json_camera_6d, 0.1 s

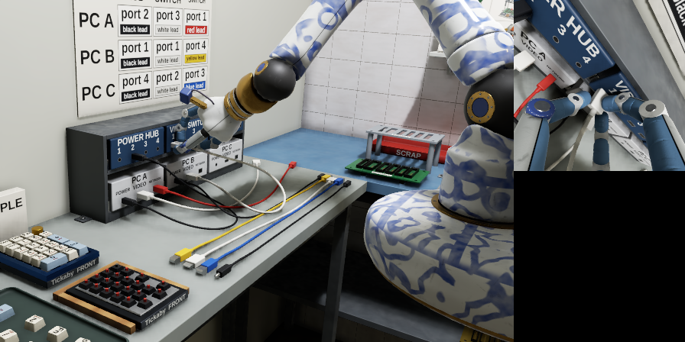R -149 -57 1048, -72 41 56, 30 -54 79, 17, tips 0 -20 147, 10 6 142, -13 11 146. Base. Camera 383, 6 -95 -29
{"arm": {"position": [-0.149, -0.057, 1.048], "rotation": [-0.628, -0.732, -0.265, 0.300, -0.541, 0.786], "gripper": 0.017, "thumb": [0.000, -0.020, 0.147], "index": [0.010, 0.006, 0.142], "middle": [-0.013, 0.011, 0.146]}, "base": [0.000, 0.000, 0.000]}

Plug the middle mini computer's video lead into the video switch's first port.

{"arm": {"position": [-0.145, -0.056, 1.046], "rotation": [-0.627, -0.732, -0.265, 0.300, -0.541, 0.785], "gripper": 0.020, "thumb": [0.000, -0.022, 0.146], "index": [0.013, 0.008, 0.142], "middle": [-0.015, 0.012, 0.145]}, "base": [0.000, 0.000, 0.000]}
